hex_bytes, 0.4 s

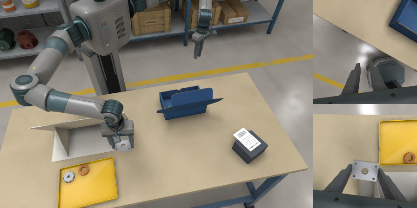R -185 901 487, 0 100 0, -100 0 -4, 74. L 227 918 1128, -7 99 -8, -67 -10 -73, 25. Base. Camera 1068, -3 78 63, 100 4 0

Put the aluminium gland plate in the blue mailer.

4F74585F17EE8097918168017FA802800800800CD0800800800
